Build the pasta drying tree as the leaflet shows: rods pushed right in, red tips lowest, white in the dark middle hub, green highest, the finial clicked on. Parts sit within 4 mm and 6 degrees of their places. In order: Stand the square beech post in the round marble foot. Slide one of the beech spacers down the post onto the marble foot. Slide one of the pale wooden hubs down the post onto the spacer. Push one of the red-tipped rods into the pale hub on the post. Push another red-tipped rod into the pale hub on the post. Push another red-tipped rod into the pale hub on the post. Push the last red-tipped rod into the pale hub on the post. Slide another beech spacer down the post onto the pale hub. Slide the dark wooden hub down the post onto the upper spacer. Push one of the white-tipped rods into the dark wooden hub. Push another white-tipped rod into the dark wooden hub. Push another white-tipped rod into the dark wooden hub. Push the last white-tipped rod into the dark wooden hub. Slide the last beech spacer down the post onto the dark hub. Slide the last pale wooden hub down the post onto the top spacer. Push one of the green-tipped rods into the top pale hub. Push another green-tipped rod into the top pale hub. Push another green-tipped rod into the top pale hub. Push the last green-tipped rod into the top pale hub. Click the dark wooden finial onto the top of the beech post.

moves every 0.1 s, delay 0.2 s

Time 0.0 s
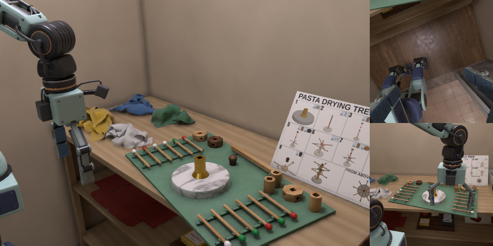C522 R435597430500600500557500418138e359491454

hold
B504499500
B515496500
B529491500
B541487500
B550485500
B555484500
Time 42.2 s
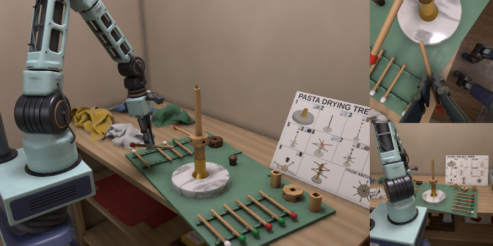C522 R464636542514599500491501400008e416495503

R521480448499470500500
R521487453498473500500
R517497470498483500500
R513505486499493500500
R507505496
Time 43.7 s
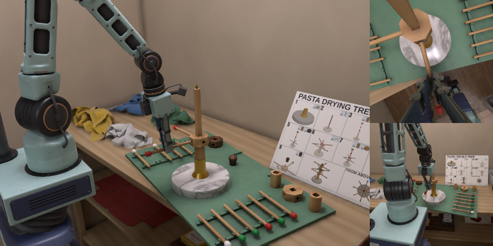C522 R481627516512599507548500413008e418492488

R508500505
R505500503
hold
hold
R501500501500500500520
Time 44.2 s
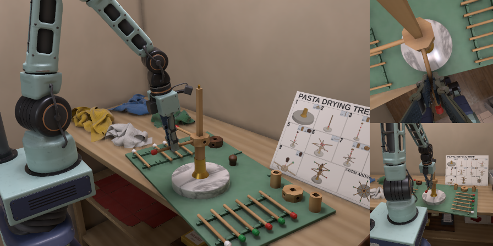C522 R484627518512599507548500413008e420493491

hold
hold
R500500500
hold
hold
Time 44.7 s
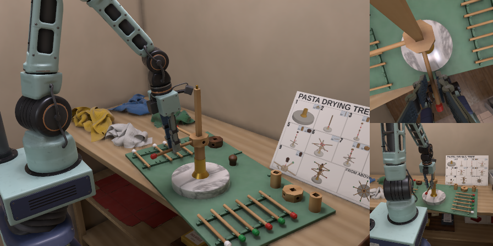C522 R485627518512599507548500413028e421493491

R499495499
R498486499
R504481495500499500500
R515481488500497500500
R528487481500491500500
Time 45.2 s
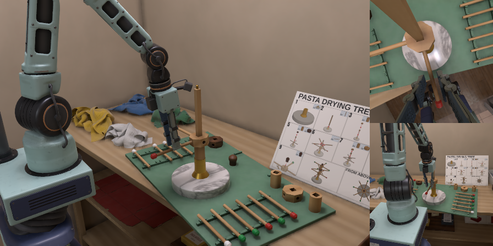C522 R485622517513599507549500413028e418492487

R540493475500480500500
R546500472500472501500
R551508471500467500500e546515518
R551517472499465499500
R548525472499464499500
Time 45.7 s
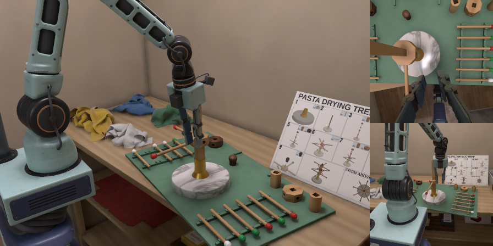C522 R506619504508599512579501438028e432496492

R544531473500465499500
R541535473500466499500
R539538473500467499500
R537540473500467498500
R533540473500467498500
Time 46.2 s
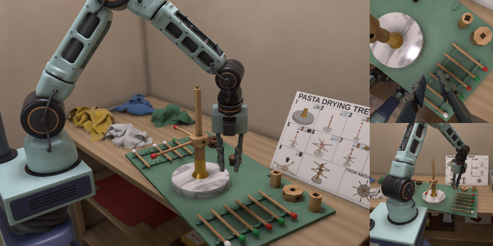C522 R530636489498599514600502499028e463513489

R526537476500468498500
R518530482500475498500
R509521491500485499500
R503512498499493499500
hold
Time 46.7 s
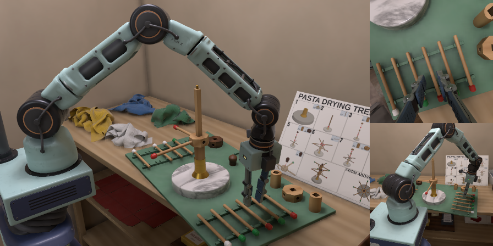C522 R542654477492599513589501546028e480531479

hold
R500500500500500499500
hold
hold
R499511500e504506503
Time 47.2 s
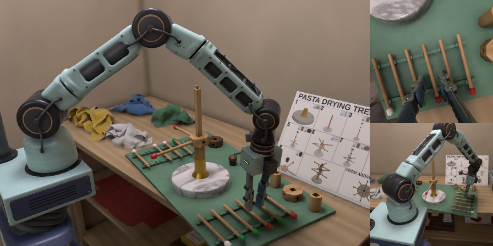C522 R542655478493599513588500548028e480531480

R499522501500499500500
R499524501
R500517500500500499472
R500509500
hold
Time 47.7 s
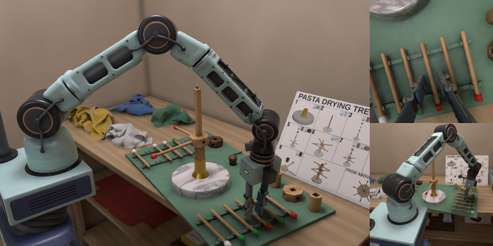C522 R542664478493599513587500549027e483536480

hold
hold
hold
R500499500
R500491500
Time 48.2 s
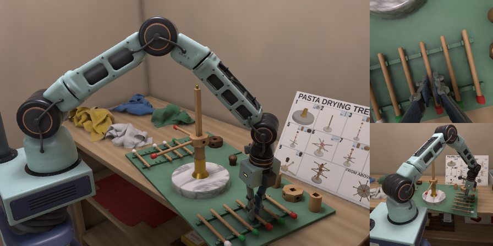C522 R542665478494599513587499549008e483536480

R499480502
R495468508
R491461515
R486458523
R481458528e473470517
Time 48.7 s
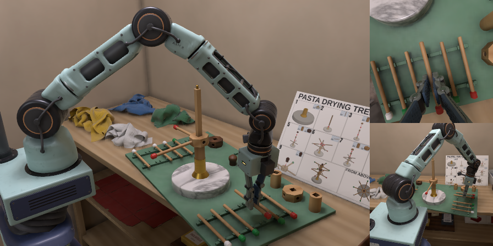C522 R540652481494599513587499548008e477527482

R475459531
R471462530
R471465524
R475472517
R483486512
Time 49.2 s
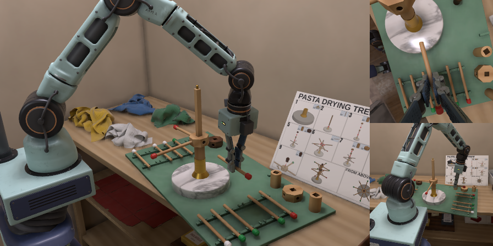C522 R527630497495599512587499549008e459510489

R491498508
R497503504
R500501501500500501500
R500500500
hold
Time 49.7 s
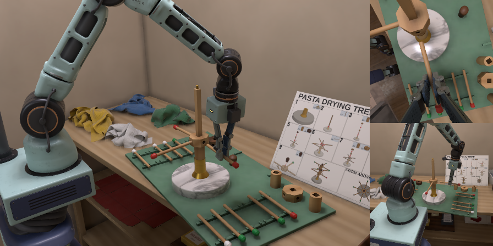C522 R522627500493599512588500548008e455507490

hold
hold
R497499506
R494498511
R493498512499499499500
R495499510
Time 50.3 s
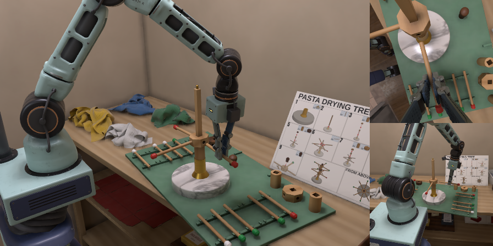C522 R520627503493599512587500548008e454506490

R495500509
R495500509
R495500509
R495500508
R497501505
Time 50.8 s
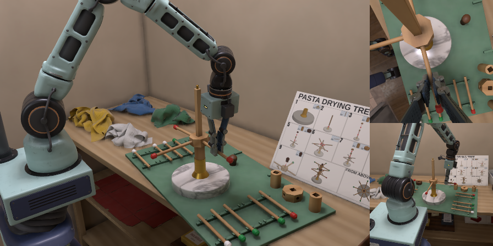C522 R518626508494599512587500549008e452505492

hold
hold
R499500502500500500520
hold
hold
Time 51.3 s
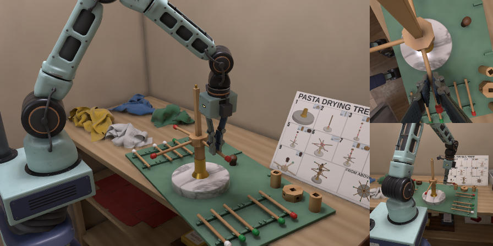C522 R517627509494599511587500549009e451505492

hold
hold
hold
R501495499
R501485498
R508481495
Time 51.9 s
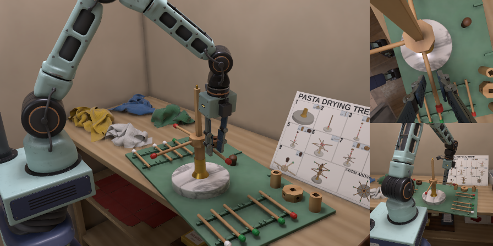C522 R517626509494599511587500549028e451505492

R520484491
R535494486500500501500
R547506482
R552519479e543534499
R549530479501501500500e543538498
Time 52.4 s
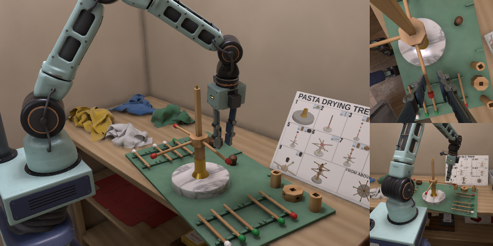C522 R528620504493599511587500549028e459510491

R546538479
R543543480
R539546482
R534546485
R525541489
